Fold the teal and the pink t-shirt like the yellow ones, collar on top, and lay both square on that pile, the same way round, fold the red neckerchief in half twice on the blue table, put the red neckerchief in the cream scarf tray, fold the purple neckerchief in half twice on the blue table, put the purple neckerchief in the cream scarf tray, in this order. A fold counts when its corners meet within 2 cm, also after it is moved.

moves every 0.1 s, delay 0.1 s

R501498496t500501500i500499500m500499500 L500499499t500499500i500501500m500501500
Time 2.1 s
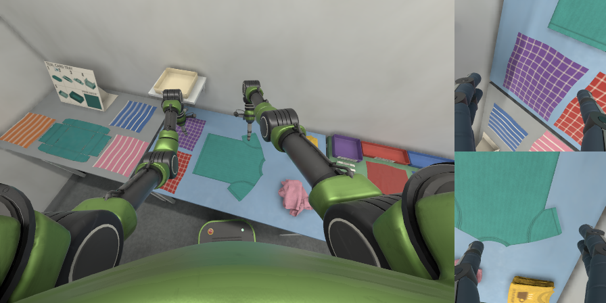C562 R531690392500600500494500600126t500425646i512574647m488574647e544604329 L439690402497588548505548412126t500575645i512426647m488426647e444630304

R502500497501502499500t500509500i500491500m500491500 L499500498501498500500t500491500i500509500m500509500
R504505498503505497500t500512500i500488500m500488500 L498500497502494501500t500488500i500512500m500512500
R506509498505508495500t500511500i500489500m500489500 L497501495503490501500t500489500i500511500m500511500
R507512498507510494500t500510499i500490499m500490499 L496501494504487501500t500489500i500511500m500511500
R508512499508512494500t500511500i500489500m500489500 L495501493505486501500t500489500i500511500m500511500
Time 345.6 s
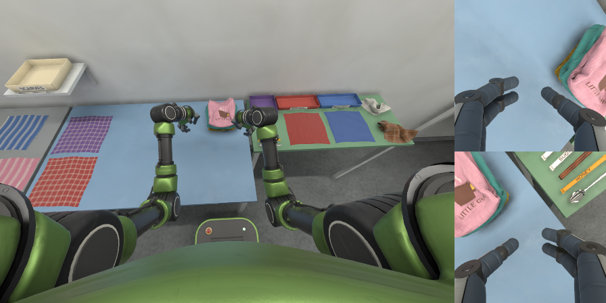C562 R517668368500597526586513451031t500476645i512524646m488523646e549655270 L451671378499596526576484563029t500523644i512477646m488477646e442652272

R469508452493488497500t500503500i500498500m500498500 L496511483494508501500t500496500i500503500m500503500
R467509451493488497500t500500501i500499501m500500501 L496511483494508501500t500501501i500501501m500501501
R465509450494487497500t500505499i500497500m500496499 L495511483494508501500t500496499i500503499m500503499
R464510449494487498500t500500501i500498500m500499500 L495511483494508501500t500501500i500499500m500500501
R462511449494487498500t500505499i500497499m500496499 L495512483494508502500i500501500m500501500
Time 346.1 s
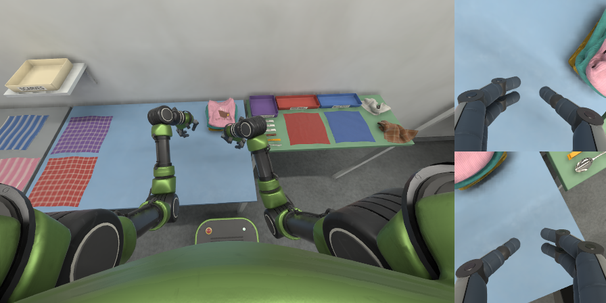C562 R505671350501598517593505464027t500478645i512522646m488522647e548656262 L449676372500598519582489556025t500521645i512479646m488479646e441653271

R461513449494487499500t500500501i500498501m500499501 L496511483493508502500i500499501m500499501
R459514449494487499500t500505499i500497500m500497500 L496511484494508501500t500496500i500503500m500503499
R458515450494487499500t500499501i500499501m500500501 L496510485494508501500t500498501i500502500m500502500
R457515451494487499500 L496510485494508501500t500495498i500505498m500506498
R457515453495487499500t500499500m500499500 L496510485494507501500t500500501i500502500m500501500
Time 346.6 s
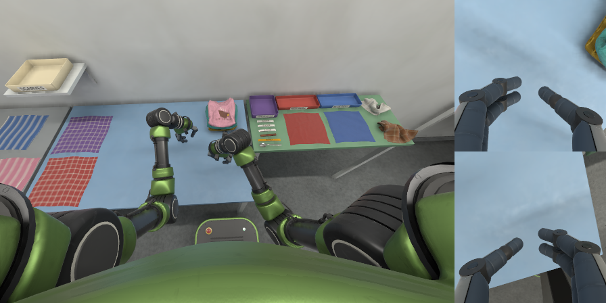C562 R489676330502599510598500481020t500482645i512519646m488519646e548657255 L447680366500599511588495547022t500519645i512480646m488480646e441653270

R459515455495488500500i500499500m500499500 L496509486495507501500
R460515457495489500500 L497509487495506501500t500502501i500498501
R462514459495490500500t500501500i500498500m500499500 L497508487495506501500t500496499i500502500m500503500
R464513462496490500500t500499501i500499500 L498507488496505501500t500499499i500499500m500499500
R466512465496491500500t500503499i500496499m500496499 L498507489496505501500t500496498i500503499m500502499
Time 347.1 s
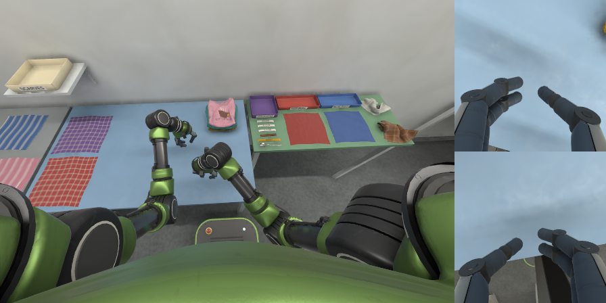C562 R473682313502600504600498497020t500481645i512518647m488518647e547657254 L446684360499600504592499539020t500519645i512482646m488482646e440653269

R470511470497492500500t500499500i500499500m500499500 L498506491497504501500t500501500i500501500m500500501
R479507479t500501500 Lt500501501
R489504488 Li500500501m500500501
L500500498499501500500
hold
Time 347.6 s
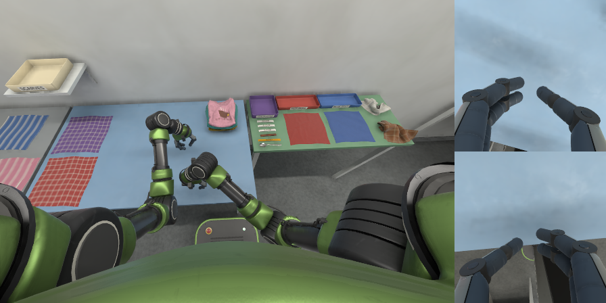C563 R465685301502600501600498506018t500481645i512517647m488517647e547655252 L447685355498600500594502534017t500518645i512483646m488483647e442652267

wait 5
R501500499
hold
hold
R501497499 L501497499
R500491499e499491501 L501490499e500491500
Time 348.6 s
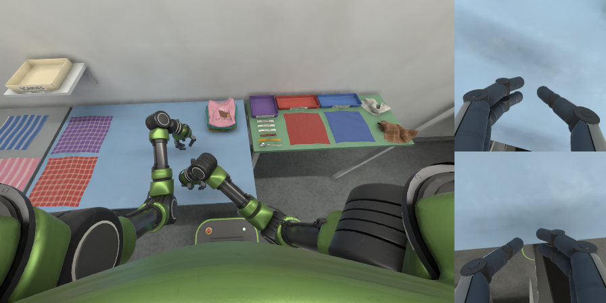C562 R462687302502600500600498506018t500482645i512517647m488517647e545657254 L445687357498600499594502534018t500518645i512483647m488483647e440653269

R500483499e499483501 L501482499e500483500
R500477499e499476501 L501477499e500476500
R501479499e500477500 L500479499e500478500
R501486499 L500486499
hold
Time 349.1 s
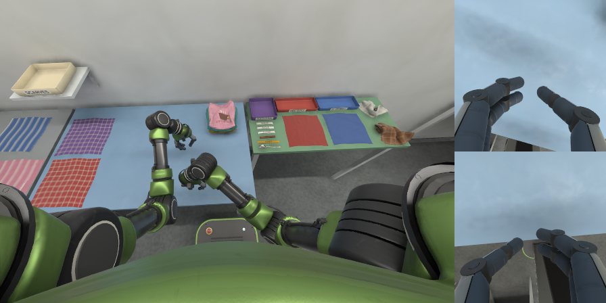C562 R465683303502600500600498506018t500482645i512517647m488517647e547654255 L448683358498600499594502534018t500518645i512483647m488483647e443651270

L501497499
hold
hold
B500501500
B499504499
B499509499
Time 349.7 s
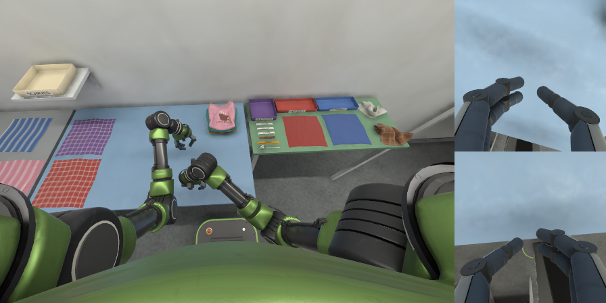C562 R465684303502600500600498506018t500482645i512517647m488517647e548654255 L448684358498600499594502534018t500518645i512483647m488483647e443651270

R500499499 B498515498
B498520498
B497525497
B497529496
B496534495
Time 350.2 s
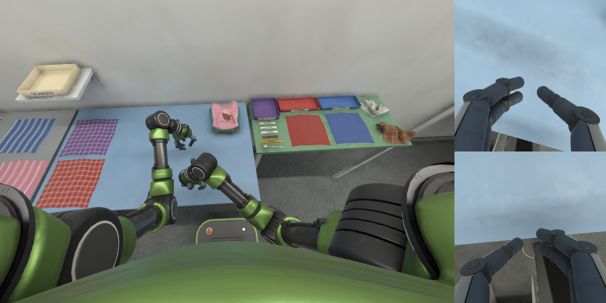C562 R462684302502600500600498506018t500482645i512517647m488517647e544655253 L445684356498600499594502534018t500518645i512483647m488483647e440651268

B496538495
B495543495
B495547494
B494551493
B494554493
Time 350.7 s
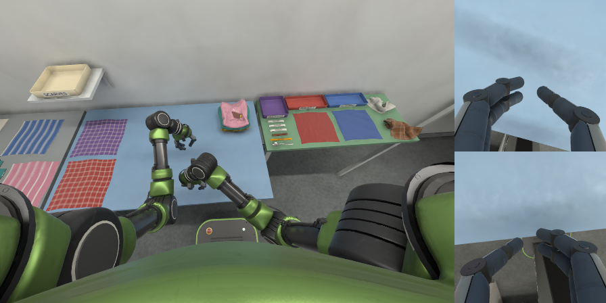C561 R461683304502600500600498506018t500482645i512517647m488517647e543653255 L444683359498600499594502533018t500518645i512483647m488483647e438650271

B493558493
B493561492
B493564492
B493566491
B492569491
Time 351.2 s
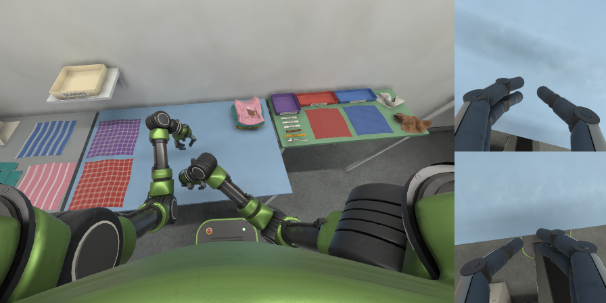C562 R462683304502600500600498507018t500482645i512517647m488517647e544654255 L444683358498600499594502534018t500518645i512483647m488483647e439650270

B492571491
B492573491
B492574491
B492574490
B492575490
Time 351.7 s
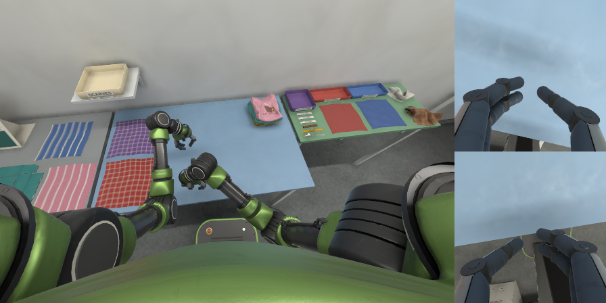C561 R461685303502600500600498506018t500482645i512517647m488517647e543655255 L443685358498600499594502534018t500518645i512483647m488483647e438652270

B492575490
B491576490
L500499499 B491575490
B492574491
B492573491
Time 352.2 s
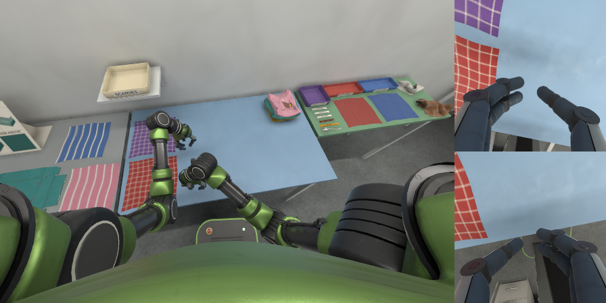C562 R461684302502600500600498505018t500482645i512517647m488517647e543655253 L443684357498600499594502533018t500518645i512483647m488483647e438651269

B492572491
B492570491
B493568491
B493565491
B493563492
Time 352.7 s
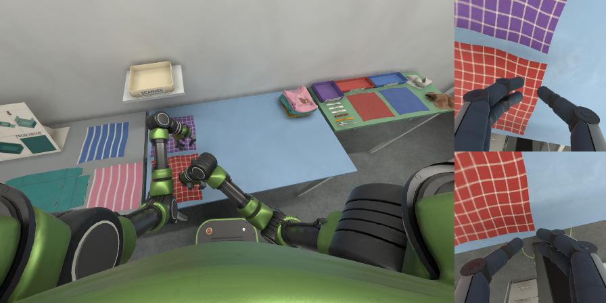C561 R457685301502600500600498505018t500482645i512517647m488517647e539656252 L440685356499600499595502532018t500518645i512483647m488483647e435652268

B493559493
B494556493
B494553493
B494549493
B495545494
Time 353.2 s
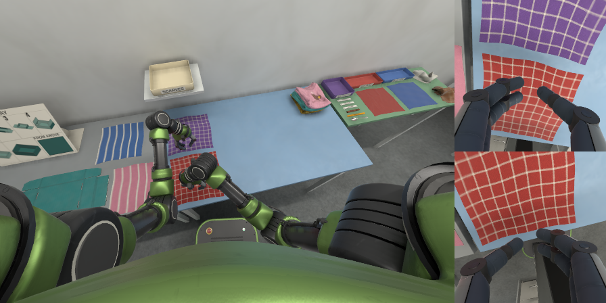C561 R464684305502600500600498505018t500482645i512517647m488517647e545655256 L447684360499600499595502532018t500518645i512483647m488483647e441651272

B496541495
B496537496
B496532496
B497527496
B497522497
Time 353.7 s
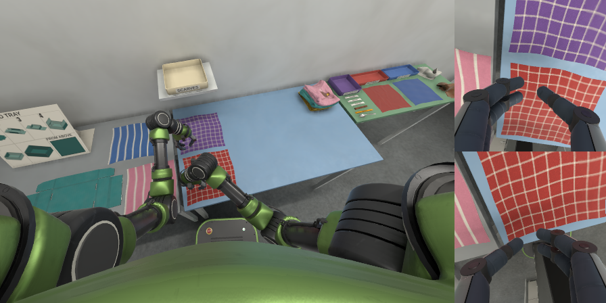C562 R460687303502600500600498506018t500482645i512517647m488517647e542658255 L442687358499600499594502533018t500518645i512483647m488483647e438654270

B498517498
B498512499
B499507499
hold
hold
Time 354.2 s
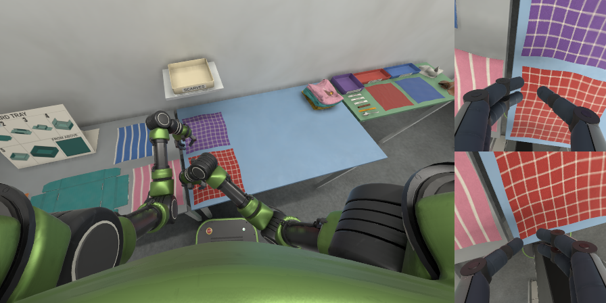C562 R467685302502600500600498506018t500482645i512517647m488517647e550656254 L449685357499600499594502534018t500518645i512483647m488483647e445652269

hold
hold
hold
R499506495500499500500t500498500i500503500m500503500 L501506497t500502500i500498500m500498500
R499513492500498500500t500497500 L502512495t500503500i500497500m500497500
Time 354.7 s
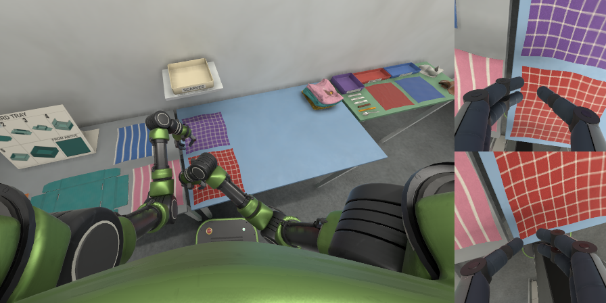C562 R467685302502600500600498506018t500482645i512517647m488517647e549656254 L449685357498600499594502534018t500518645i512483647m488483647e444652269

R499520488500497500500i500503500m500503500 L503520493500501500500
R499524486500496500500 L503524492
R499527484500496500500 L503528492500502500500
R499530483500495500500 L503529492501502500500
R498531484500495500500 L503531492501502500500
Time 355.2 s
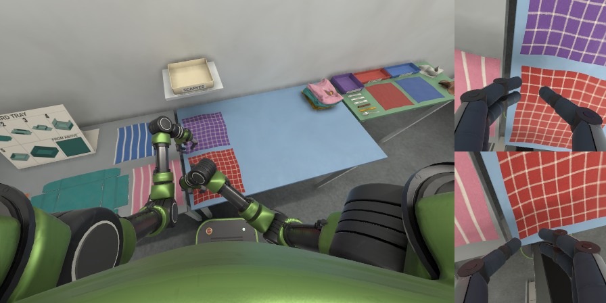C562 R466692299502600500599498510024t500479645i512520647m488520647e551656252 L450692355499600499594502533023t500521646i512480647m488480647e445653266

R498531485500494500500 L503530492501502500500
R499530487500495500500 L503530493500502500500
R499529489500495500500 L502528494
R500526493500496501500 L502526495
R500524496 L501523497500501501500
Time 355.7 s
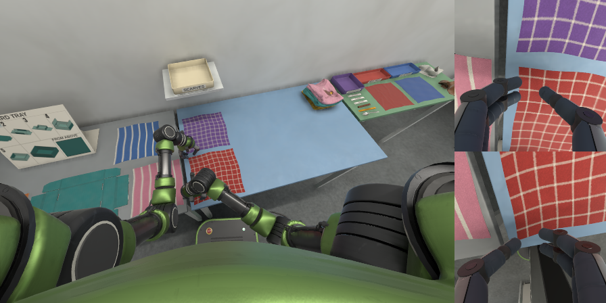C562 R466704293503600500598497517024t500479645i512520647m488520647e554657250 L451704353499600499595502530023t500521646i512480647m488480647e446654262

R501521498 L501520499
R501518499 L501518499
R501515499 L501515499
R500513499 L501513499
R500510499 L500510499
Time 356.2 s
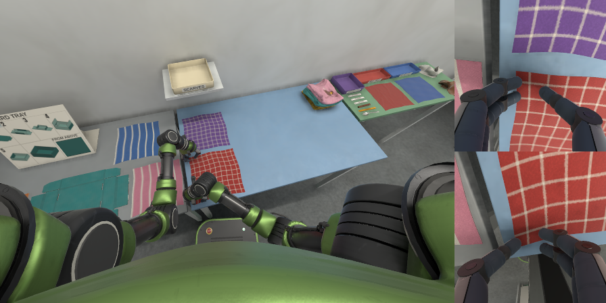C562 R466713292502600500598498519024t500479645i512520647m488520647e555657249 L451713352498600499596502529023t500521646i512480647m488480647e446654262

R500508499 L500508499
hold
hold
hold
R502502500i500499500 L501502500i500501499m500501499
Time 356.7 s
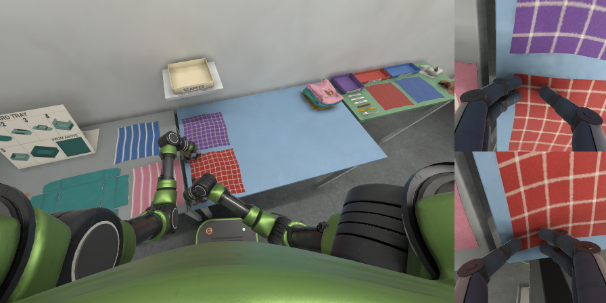C561 R465713294501600500598498520023t500480645i512520647m488520647e555654252 L450713354498600499595502530023t500521645i512480647m488480647e446652263

Rt500505499i500495499m500495499 L502502500t500496499i500504499m500505499
R503502500t500510496i500491497m500491497 Lt500491497i500508498m500509498
R504502500t500514495i500488496m500488496 L502501500t500486494i500511496m500512496
Rt500512496i500490497m500490497 L502501500t500487495i500510496
R503500500i500493498 L503500500t500491497i500508498m500508498
R503499500t500505499i500495499m500495499 L503499500
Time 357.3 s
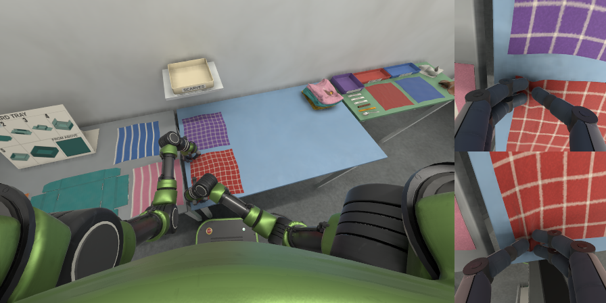C562 R466716293502600500598498519001t500492641i512510644m488510643e555657249 L451716353498600499596502529001t500508640i512490643m488491643e446654262

Rt500504499i500495499m500496499 L503499499t500497500i500504500m500504500
R503500500m500496499 L503499500t500497500i500504500m500504499
R503500499t500504499i500495499m500495499 L503499500t500508506i500495504m500495504
R503500499t500505499 L503499500t500508504i500495502m500496502
R503500499 Lt500502502i500500501m500500501
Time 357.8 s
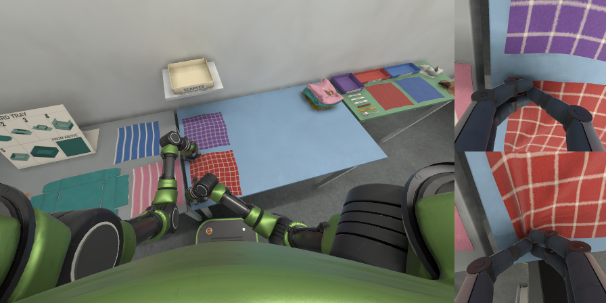C562 R467716293502600500598498519000t500494641i512507644m488507643e556657249 L452716353498600499596502529000t500505641i512494644m488494644e446654262

R503500500t500506498i500494498m500495498 L503500499t500502501i500499501m500499501
R503500500m500494498 L503501500t500496499i500504499m500503499
R503500500 Lt500492496i500507497m500507497
R503500500t500506498 L503501500t500489495i500509496m500509496
Ri500494498m500494498
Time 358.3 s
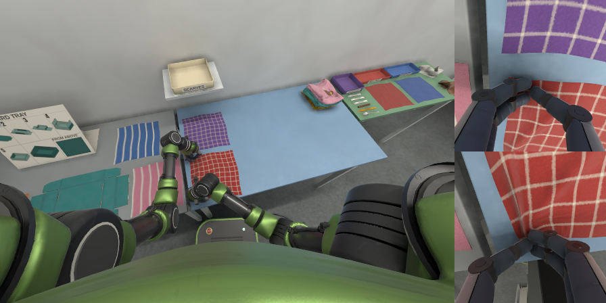C562 R468716293502600500598498519000t500494642i512506644m488506644e556657249 L453716353498600499596502529000t500506643i512494645m488494645e446654263

Rt500507497
Ri500493498
Rm500493497 Lt500505504i500497503m500498503
Lt500503504i500499503m500499503
R501500499i500493497 L501499499m500500502
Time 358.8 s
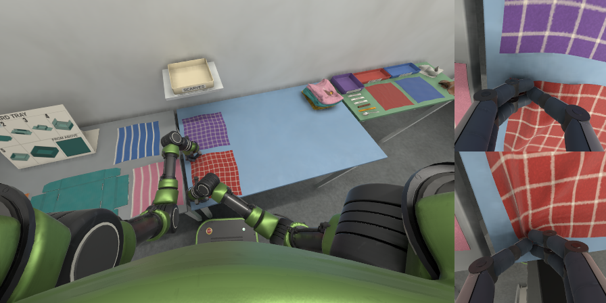C562 R468716293502600500598498519000t500494642i512506645m488506645e557657248 L454716353498600499596502529000t500505643i512496645m488496645e446654263

R502496499t500508497 L502497499t500499502i500502501m500503501
R504492500 L503493500t500498501i500504500m500504500
R506486501 L505487500t500497501i500505500
R507482501m500493497 L507482501t500497499i500503499
R507482501 L508481501t500490495i500508496m500508496
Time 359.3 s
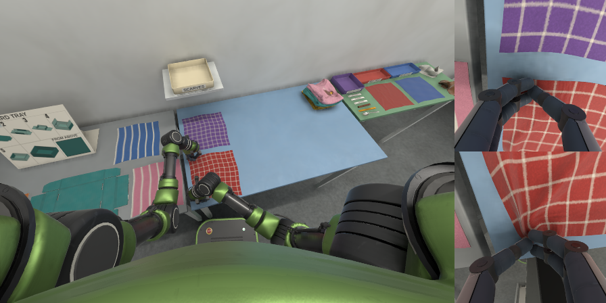C562 R470713293502600500598498519000t500495642i512506645m488506645e557657248 L455713353498600499596502529000t500505646i512497647m488497647e447654263

R507484500i500492497 L507483500t500484492i500513494m500513494
R505489500 Lt500484492i500513494m500514494
Lt500502501i500499500m500499500
Rt500508496m500492497 Lt500503501i500498500m500498500
hold
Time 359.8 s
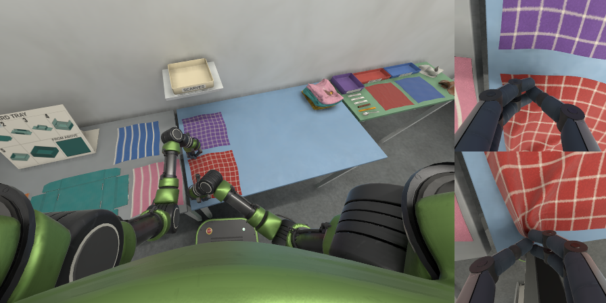C562 R471709294502600500598498519000t500495643i512506645m488506645e558657247 L457709354498600499596502529000t500504646i512497647m488497647e447654263

hold
hold
Lt500500499
Li500501499m500501499
hold
Lt500498499i500502499m500502499
hold
Lt500497499i500502499m500502499
hold
hold
Lt500498500
hold
hold
Lt500499500i500501500m500501500
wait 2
Lt500500499
Lt500500499i500501500
hold
Lt500499500i500502499
Lt500498500
hold
Lt500499500i500501500
hold
Li500501500
hold
Lt500500499m500500499
Lt500500499
Lm500501500
Lt500498500i500502499m500502500
Lt500497500
Lt500498500
Lt500499500i500500499m500501500
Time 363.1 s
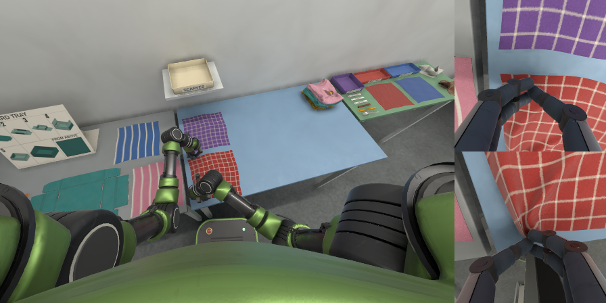C562 R471708294502600500598498519000t500494643i512506645m488506645e558657247 L457709354498600499596502529000t500504645i512496647m488496647e447654263

Lt500501500m500500499
hold
Lt500500499i500501500m500501499
Lt500498499i500502499m500502499
hold
Lt500498499
hold
hold
Li500502499m500502499
Lt500498499
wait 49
L499500498t500499500i500501500
L498502497t500502500i500499500m500499500
L497503495500499500500t500510501i500491501m500491501
L497503495t500505500i500495500m500495500
L496503494t500511501i500489500m500489500
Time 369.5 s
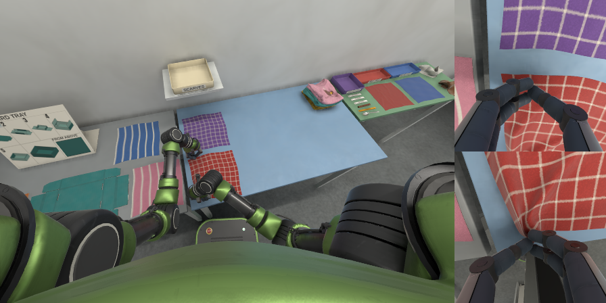C562 R471708294502600500598498519000t500494643i512506645m488506645e558657247 L456709353498600499596502530000t500507645i512494646m488495646e447654262

L496503494500499500500t500503500i500496500m500496500
L495504494t500508500i500492500m500492500
L496504494501498500500t500504500i500496500m500496500
L496504494t500507500i500493500m500493500
L496504494t500504500i500496500m500496500
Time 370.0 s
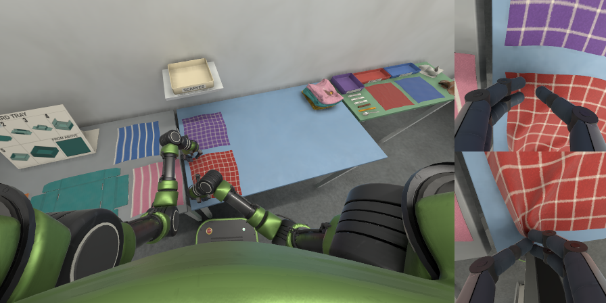C562 R471708294502600500598498519000t500494643i512506645m488506645e558657247 L454711351498600499595502531016t500517645i512484646m488484646e447655260

L496503495500499500500t500505500i500495500m500495500
L496503495500499500500t500503500
L498504497
L499505498
L500506499
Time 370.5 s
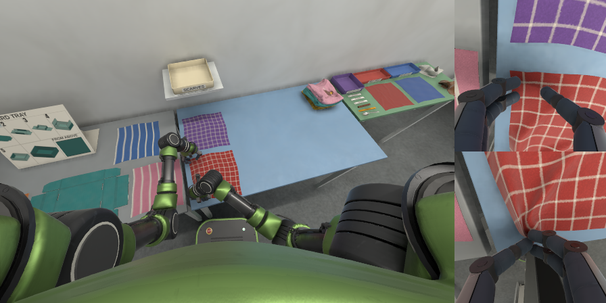C562 R471708294502600500598498519000t500494643i512506645m488506645e558657247 L453712350498600499595502533027t500523645i512478647m488478646e447655258

L500507499
L500507499
L500507499
hold
Lt500499500
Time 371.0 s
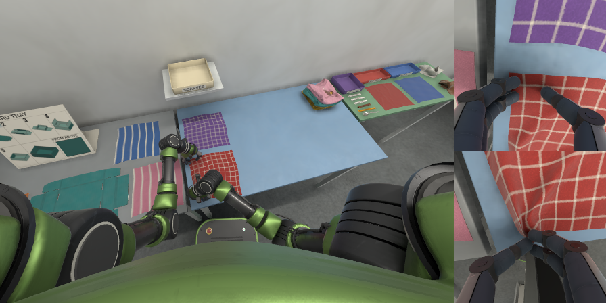C562 R471708294502600500598498519000t500494643i512506645m488506645e558657247 L453715349498600499595502533028t500523645i512478647m488478647e447655258

L501502499t500494499i500505499m500505499
L502502500t500487496i500510497m500510497
Lt500480492i500516495m500516495
L502501500t500480491i500516494m500516494
Lt500487494i500512496m500512496
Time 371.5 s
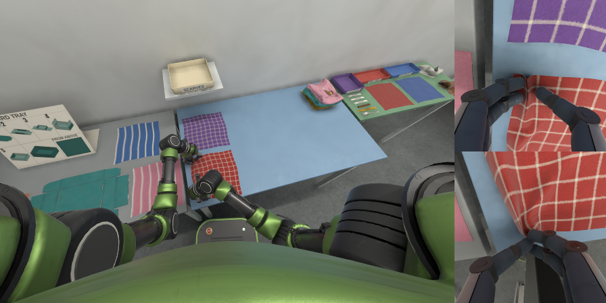C561 R471706295502600500598498520000t500494643i512506645m488506645e558654250 L452713351498600499594502534009t500512642i512486644m488486644e446653259

L503499500t500495499i500506499m500506499
Lt500497501i500503501m500504500
L503499500i500503500
hold
L503499500t500498500i500502500m500504500
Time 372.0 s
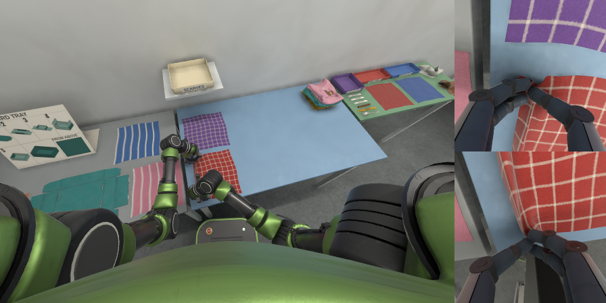C562 R471708294502600500598498519000t500494643i512506645m488506645e558657247 L454716350498600499594502533000t500506641i512492644m488491644e447655259

Lt500500501i500501500m500502500
L503500500t500499500i500502500m500503500
Lt500496499i500504499m500505499
L503500500t500494497i500505498m500506498
Lt500490496i500508497m500509497
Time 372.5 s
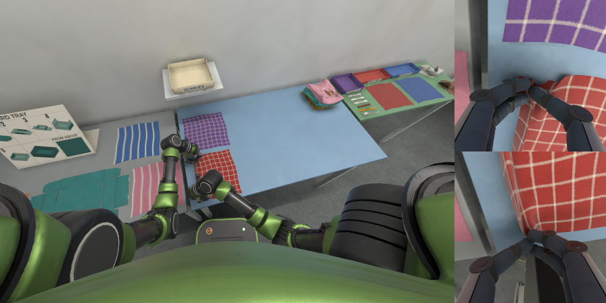C562 R471708294502600500598498519000t500494643i512506645m488506645e558657247 L454716350498600499594502533000t500507642i512492644m488492645e447655259

L503500500t500488494i500510496m500511496
Lt500485492i500512495m500513494
L502500500t500485492i500513495m500514494
L502500500
L503500500t500484492i500512494
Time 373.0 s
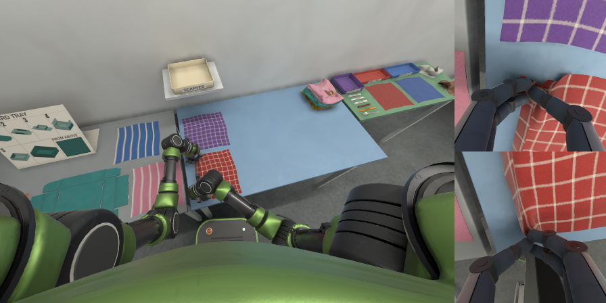C562 R471708294502600500598498519000t500494643i512506645m488506645e558657247 L455716350498600499594502533000t500506642i512494644m488492645e447655259

Li500512494
hold
hold
Li500513494
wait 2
L501498499
L502495498
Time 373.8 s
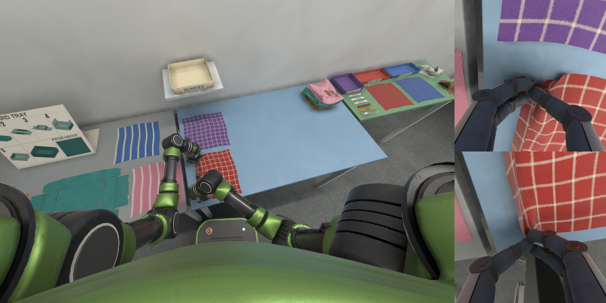C562 R471708294502600500598498519000t500494643i512506645m488506645e558657247 L456716351498600499595502533000t500506643i512494645m488492645e447655259

L503491498t500484491m500514493
L504488498
L504486498
L504486498
L504487499
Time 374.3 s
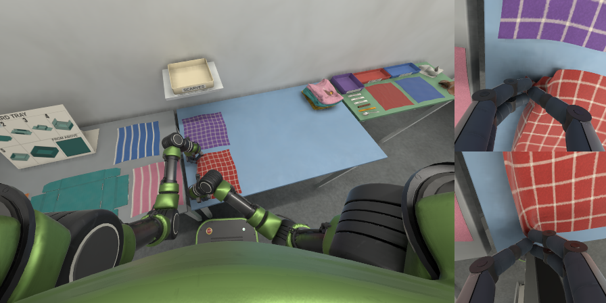C562 R471708294502600500598498519000t500494643i512506645m488506645e558657247 L457712350498600500594502533000t500506642i512494645m488493645e447655258

L504489499
hold
hold
L501498499
hold
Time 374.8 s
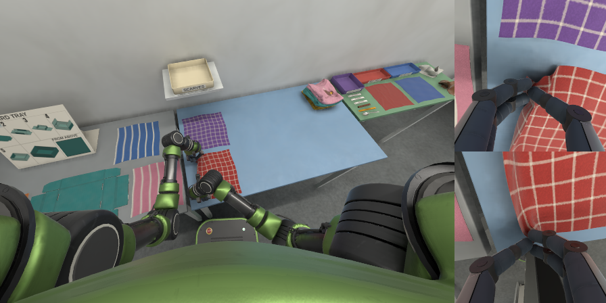C562 R471708294502600500598498519000t500494643i512506645m488506645e558657247 L458709350498600499594502533000t500506642i512494645m488493645e447655258

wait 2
R503496500500500501500 L502495500500500501500
R505492501 L504491501
R507488501500500502500 L506487502500499502500
R508487501499501503500 L508485502500499503500
R510485502499501503500 L509484502501499503500
R511485503499501503500 L510484502501500504500
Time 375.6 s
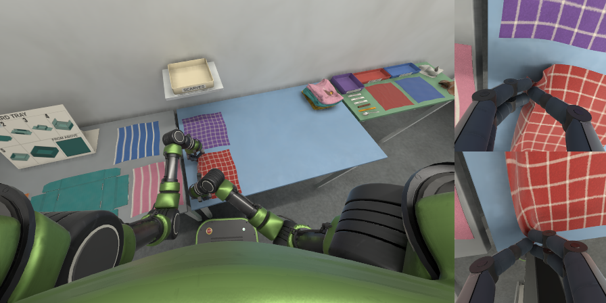C562 R473706294500600500598500519000t500494643i512506645m488506645e560657246 L459706351496600499594504533000t500506642i512494645m488493645e448655259

R512484503499501503500 L511484503501500504500
R513485503499501503500 L512484503500500504500
R514485503499500504500 L513484504500499504500
R515486504499500504500 L515485504500499505500
R516488503499500505500 L516487504500499505500
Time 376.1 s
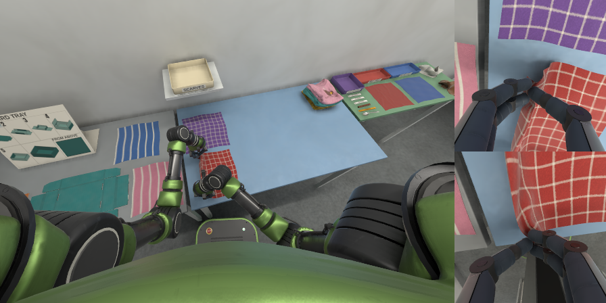C562 R477700296496600499598505518000t500494643i512506645m488506645e562657244 L463700352491600500594508534000t500506642i512494645m488493645e449655261

R518489504499501505500 L517488505501499505500
R519491504499501505500 L518490505501499506500
R520491505499501506500 L520491506501499506500
R522492505498501506500 L522492506500499507500
R522493505498501507500 L522492506500499507500
